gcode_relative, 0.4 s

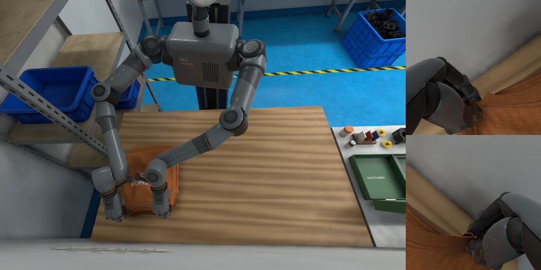R 742 -238 94, -1 -1 -100, 96 27 -1, 0, tips 16 43 121, 24 57 125, 6 56 125, -13 51 121. L 693 -70 98, 0 1 -100, -97 -25 0, 0, tips 17 -43 121, 24 -58 124, 6 -58 125, -13 -51 121. Base. Camera 746 192 957, -45 -17 -87, -21 97 -8

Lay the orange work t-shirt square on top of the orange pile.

T1 G91 G1 X1.8 Y0.8 Z-16.2
T2 G91 G1 X1.3 Y0.4 Z-16.6
